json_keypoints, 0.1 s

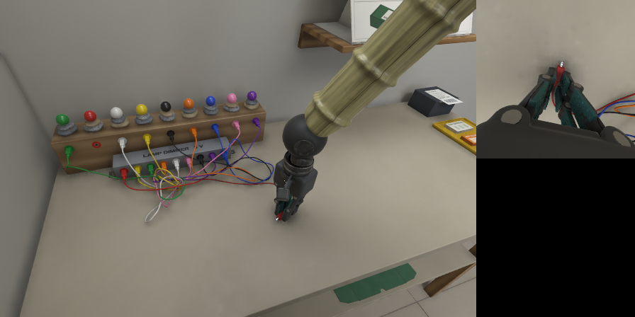R 544 -465 818, 0 -1 -100, 100 -9 0, 11. Base. Camera 371 -55 1351, 48 -58 -66, -75 -66 4
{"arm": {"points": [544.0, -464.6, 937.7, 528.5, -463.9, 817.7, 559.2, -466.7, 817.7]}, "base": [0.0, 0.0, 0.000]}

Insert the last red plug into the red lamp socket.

{"arm": {"points": [547.9, -463.6, 958.1, 536.8, -463.7, 838.3, 556.7, -465.6, 838.1]}, "base": [-0.1, 0.0, 0.000]}
